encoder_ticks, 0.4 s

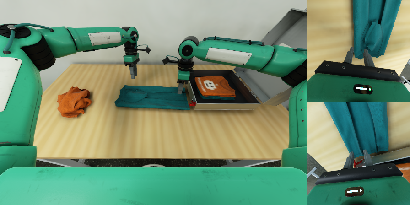R joints 100 37 -95 105 103 -92 -10, 540 -141 98, -11 -1 -99, 97 -22 -10, 31. L joints 106 20 -111 70 -61 91 -57, 668 122 98, -23 0 -97, -95 21 23, 32. Torso joints 494. Base. Head 0 50. Camera 133 0 480, 64 0 -77, 0 -100 0
3185,2466,971,3239,3223,1002,1936,31,3252,2277,790,2839,1349,3083,1396,32,494,0,0,2048,2049,2618

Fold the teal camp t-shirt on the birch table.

3193,2499,968,3332,3138,1042,1943,31,3252,2180,793,2815,1350,3039,1516,32,495,0,0,2048,2049,2618
